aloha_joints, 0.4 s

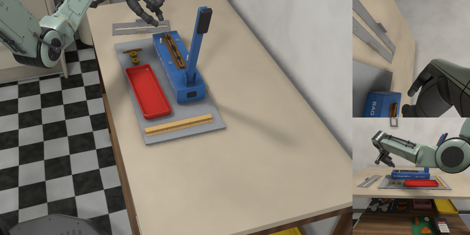R joints -55 24 79 -43 -68 -3, 581 430 127, 51 -48 -72, 68 73 0, 10, tips 19 35 148, 21 74 149, 8 53 89, -13 48 79. Torso joints 711. Camera 263 -754 838, 22 69 -69, 95 -31 -1
[-0.957, 0.413, 1.376, -0.756, -1.178, -0.056, 0.09, 0.019, 0.035, 0.148, 0.021, 0.074, 0.149, 0.008, 0.053, 0.089, -0.013, 0.048, 0.079, 0.711]

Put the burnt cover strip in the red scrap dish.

[-0.957, 0.487, 1.238, -0.921, -1.372, 0.186, 0.00, 0.020, 0.035, 0.149, 0.021, 0.077, 0.150, 0.008, 0.053, 0.090, -0.013, 0.049, 0.079, 0.711]
